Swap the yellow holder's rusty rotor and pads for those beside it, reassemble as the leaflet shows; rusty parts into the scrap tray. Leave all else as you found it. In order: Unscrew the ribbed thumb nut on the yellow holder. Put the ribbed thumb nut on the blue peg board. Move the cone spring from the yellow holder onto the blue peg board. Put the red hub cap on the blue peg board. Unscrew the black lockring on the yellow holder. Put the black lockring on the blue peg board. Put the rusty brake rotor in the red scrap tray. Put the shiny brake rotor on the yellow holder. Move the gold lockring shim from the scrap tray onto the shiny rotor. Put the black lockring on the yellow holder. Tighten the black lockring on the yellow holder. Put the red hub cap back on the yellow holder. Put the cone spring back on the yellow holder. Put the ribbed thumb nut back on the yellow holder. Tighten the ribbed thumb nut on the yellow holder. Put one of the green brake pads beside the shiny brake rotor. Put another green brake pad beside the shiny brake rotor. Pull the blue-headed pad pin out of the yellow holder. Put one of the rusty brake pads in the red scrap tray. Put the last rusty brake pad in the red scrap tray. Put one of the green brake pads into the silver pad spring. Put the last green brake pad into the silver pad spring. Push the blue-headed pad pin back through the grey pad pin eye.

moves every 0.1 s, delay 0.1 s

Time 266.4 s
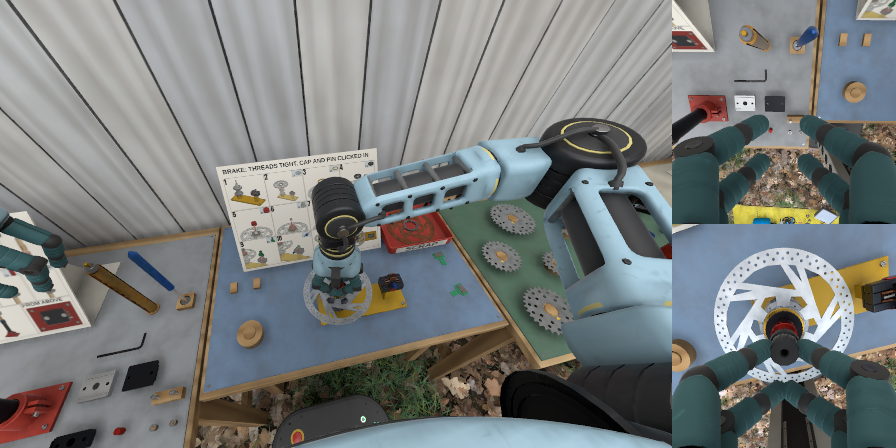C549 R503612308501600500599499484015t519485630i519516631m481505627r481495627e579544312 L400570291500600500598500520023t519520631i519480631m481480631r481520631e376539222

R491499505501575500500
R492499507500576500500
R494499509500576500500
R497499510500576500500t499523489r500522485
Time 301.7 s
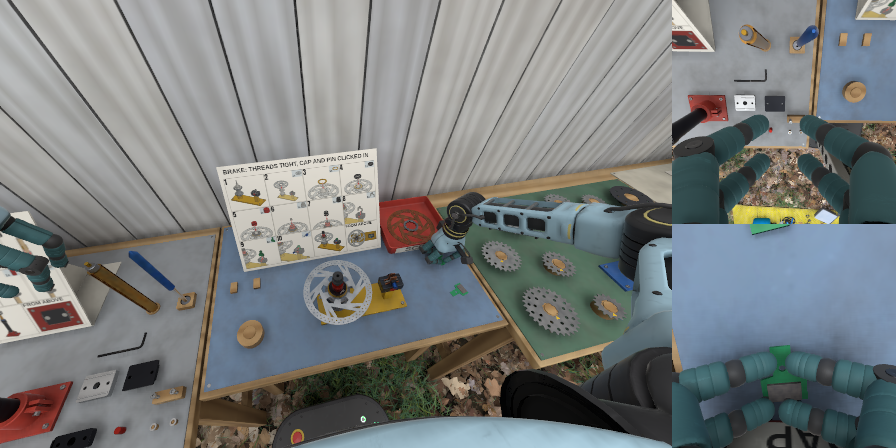C549 R582656350500600499403500477005t519488608i519509609m481504605r481485607e611560292 L400570291500600500598500520023t519520631i519480631m481480631r481520631e376539222

R504503488
R505503486
R505503485
R504503486
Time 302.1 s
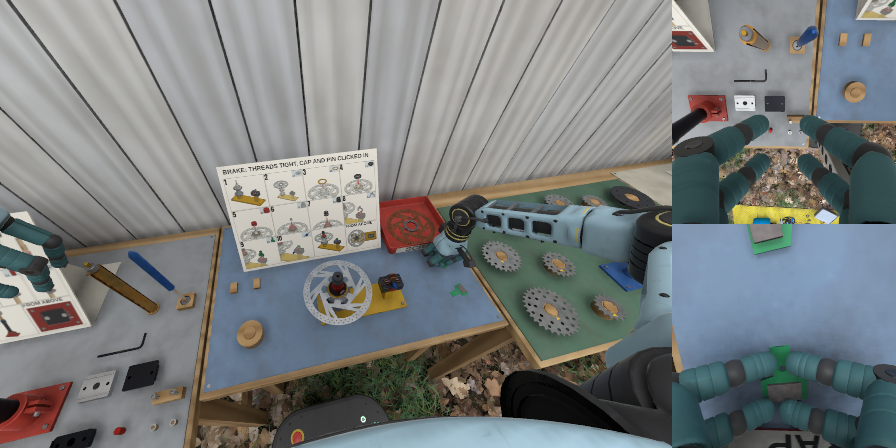C549 R583656347500600500403500477005t519488608i519509609m481504605r481485607e612559290 L400570291500600500598500520023t519520631i519480631m481480631r481520631e376539222

R503503489
R502503493
hold
hold
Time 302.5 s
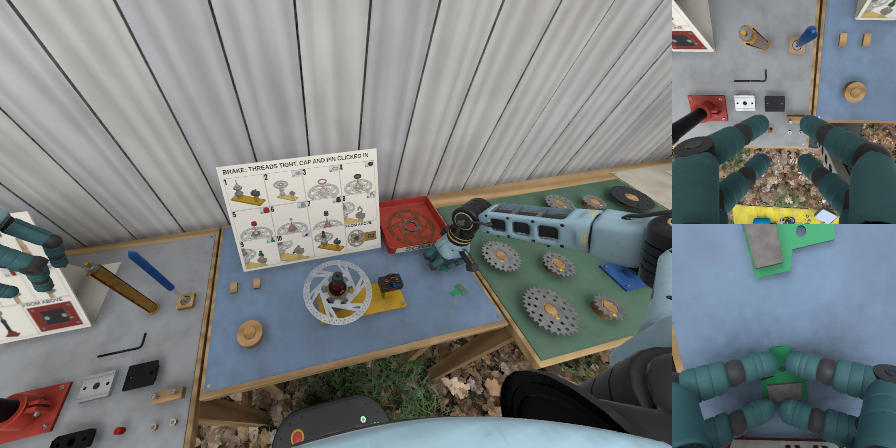C549 R583656345500600500403500477005t519488608i519509609m481504605r481486607e614559288 L400570291500600500598500520023t519520631i519480631m481480631r481520631e376539222

hold
R502503495
R503503492
R504503489
R504503489
R503503491
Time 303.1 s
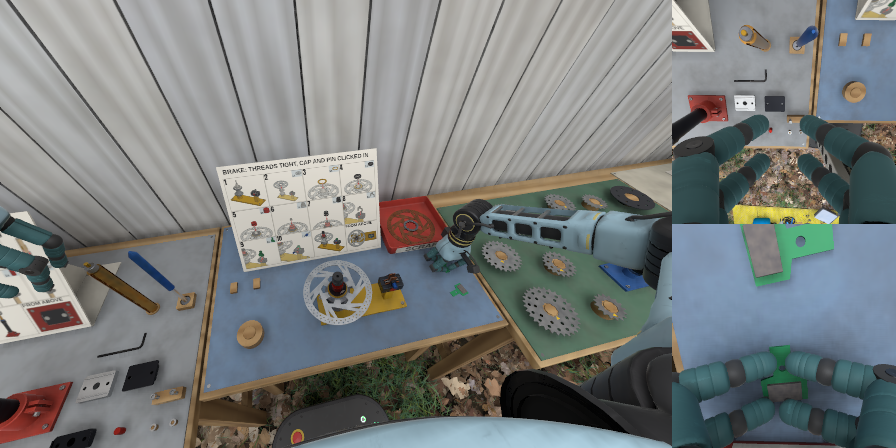C549 R584656343500600500403500477005t519488609i519509609m481504605r481486607e615559287 L400570291500600500598500520023t519520631i519480631m481480631r481520631e376539222

hold
hold
hold
Rt500502499i500495497m500500501r500501500
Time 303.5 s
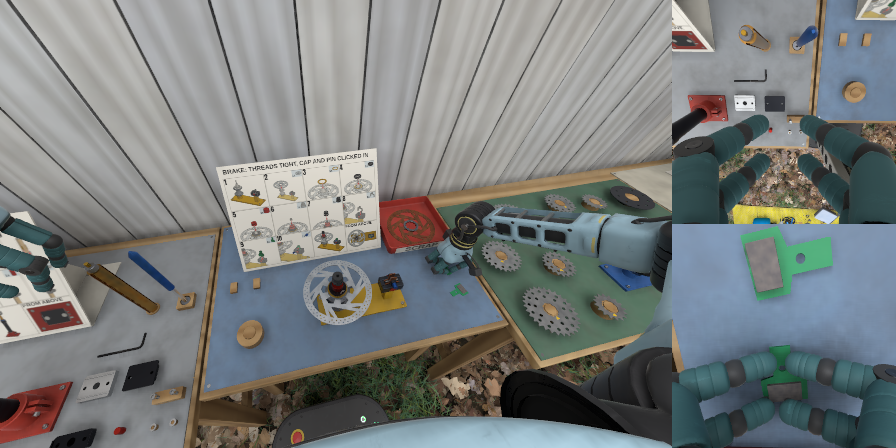C549 R584656342500600499403500477005t519488608i519509609m481504605r481486607e615559286 L400570291500600500598500520023t519520631i519480631m481480631r481520631e376539222

Rt500501499i500498499
Rt500499500i500501500m500501500r500499500
Rt500496500i500504500m500504500r500497500
Rt500494500i500506500m500506500r500494500
Rt500489501i500515501m500518503r500489503
Rt500488501i500516500m500521504r500487504
Rt500489501i500516501m500522505r500487505
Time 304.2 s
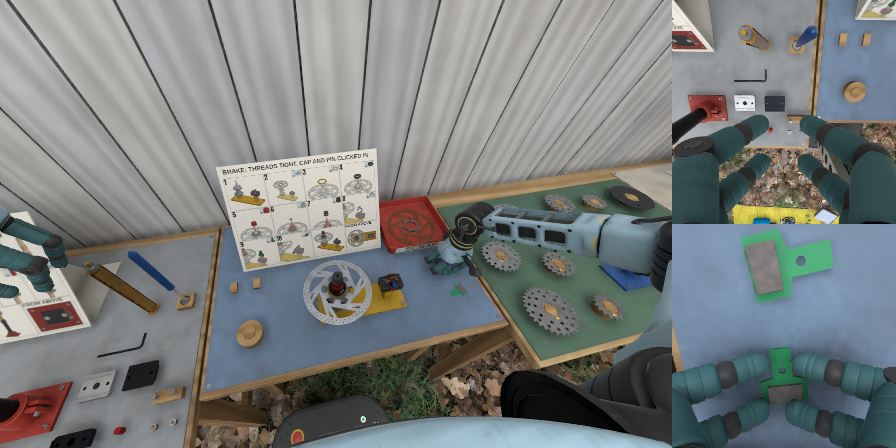C549 R584656342500600499403500477019t519481608i519516608m481511604r481480607e615559286 L400570291500600500598500520023t519520631i519480631m481480631r481520631e376539222

Rt500492501i500511500m500519505r500496502
Rt500497501i500503501m500509504r500499502
Rt500503499i500495498m500495499r500505499
Rt500507497i500490495m500489495r500510495
R501501499t500510495i500485492m500485492r500514492
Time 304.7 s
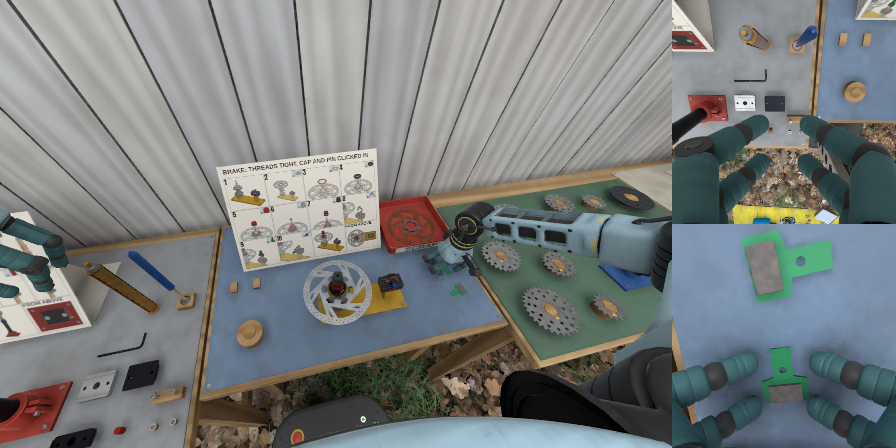C549 R584656342500600500403500477032t519476608i519524608m481524608r481476608e615559286 L400570291500600500598500520023t519520631i519480631m481480631r481520631e376539222

R499490502500498500500i500488494m500487494r500511494
R497480507500497500500t500497502i500505504m500503503r500497503
R494480514500494500500t500495502m500504503r500496503
R492488519500492500500i500510506m500505503r500496503
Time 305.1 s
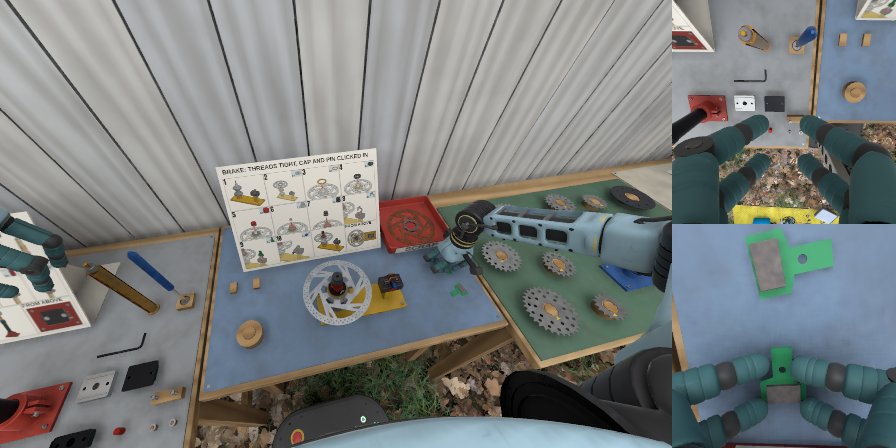C549 R584654342500600499403500475013t519483607i519512603m481519607r481480607e615558285 L400570291500600500598500520023t519520631i519480631m481480631r481520631e376539222

R493497516500493500500m500503501r500498502
Rm500501500r500500501
R498500503m500499500r500501500
hold
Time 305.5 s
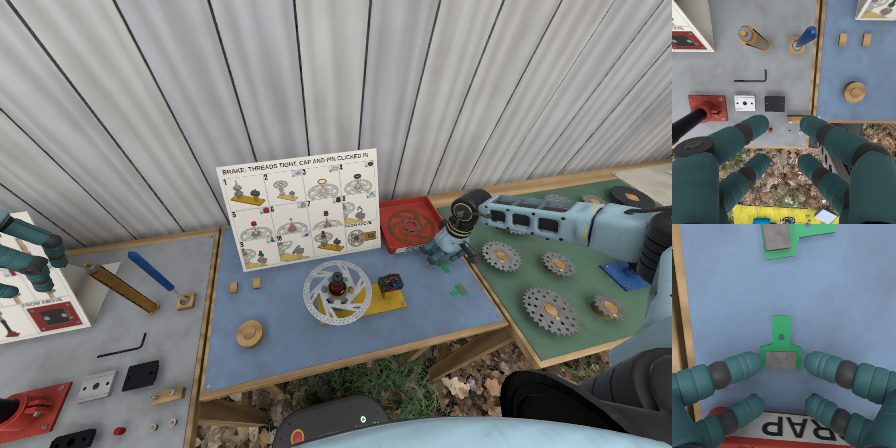C549 R582651347500600499405499469027t519478609i519521609m481523610r481477610e613558289 L400570291500600500598500520023t519520631i519480631m481480631r481520631e376539222

hold
hold
R501507503500502500500
R501514505500505500500
